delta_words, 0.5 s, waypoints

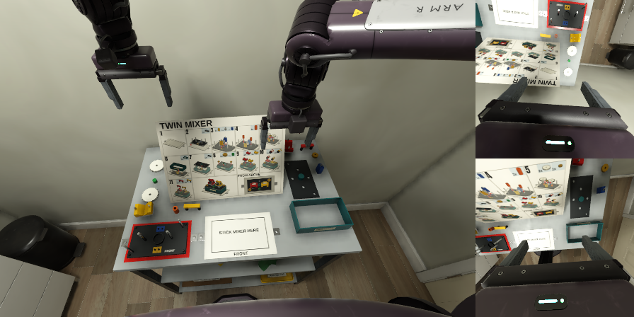R 129 397 373, 0 100 0, 100 0 8, 110. L -228 304 422, 0 100 0, -100 0 -8, 110. Base. Head -4 51. Camera 693, 0 78 63, 100 0 0

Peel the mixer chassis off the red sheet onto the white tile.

R right 5 up 1 near 3 tipaway 0 L right 6 up 2 near 3 tipaway 0 B501502497
